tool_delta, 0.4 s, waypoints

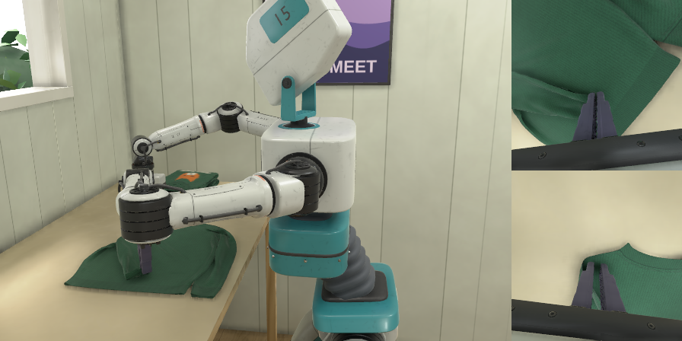R -366 564 1523, -1 100 0, 98 1 -18, 11. L -291 545 1159, -7 95 31, 46 31 -83, 3. Base. Camera 1379, -1 25 97, 100 2 0

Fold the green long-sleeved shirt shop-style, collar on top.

R502500502500500500500 L501499500495499501513 B500500500
